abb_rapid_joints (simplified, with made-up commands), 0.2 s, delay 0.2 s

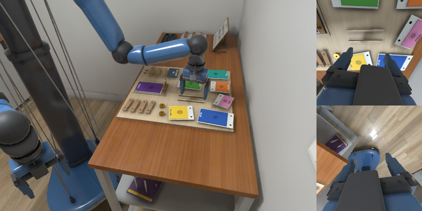R joints -7 9 105 0 -113 7, 474 -166 90, 0 0 -100, 0 -100 0, 94. L joints 32 19 89 0 -108 82, 473 463 77, 0 0 -100, 91 41 -1, 94. Torso joints 730. Base. Camera 940 -117 626, -60 48 -64, 66 75 -5
T_ROB_R: MoveAbsJ [-7.2,8.7,104.8,0.0,-113.5,7.2], v10, fine, tool0;
T_ROB_R: g_MoveTo 94.0;
T_ROB_L: MoveAbsJ [32.2,18.6,88.6,0.0,-107.5,81.8], v10, fine, tool0;
T_ROB_L: g_MoveTo 94.0;
Set_torso [729.9];
Set_base [0.0,0.0,0.0];

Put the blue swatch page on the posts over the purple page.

T_ROB_L: MoveAbsJ [28.1,30.5,68.3,0.2,-98.9,40.6], v500, fine, tool0;
Set_base [-0.1,0.1,0.0];
